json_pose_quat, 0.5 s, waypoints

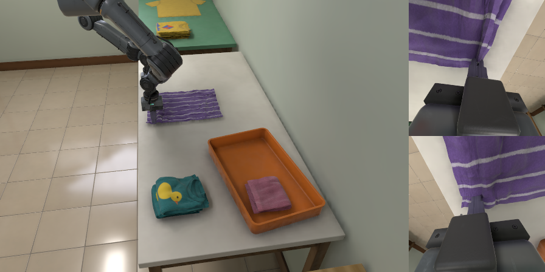R 192 -117 16, -1 0 -100, 100 1 -1, 0. L 194 123 14, 0 0 -100, -100 0 0, 3. Base. Camera 229 -1386 933, 12 77 -63, 99 -16 0
{"right": {"position": [0.192, -0.117, 0.016], "rotation": [0.002, -0.705, -0.709, 0.003], "gripper": 0.000}, "left": {"position": [0.194, 0.123, 0.014], "rotation": [0.003, 0.706, -0.708, 0.000], "gripper": 0.003}, "base": [0.000, 0.000, 0.000]}

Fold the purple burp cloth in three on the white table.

{"right": {"position": [0.193, -0.118, 0.034], "rotation": [0.001, -0.705, -0.709, 0.003], "gripper": 0.001}, "left": {"position": [0.195, 0.125, 0.011], "rotation": [0.001, 0.706, -0.708, -0.001], "gripper": 0.006}}
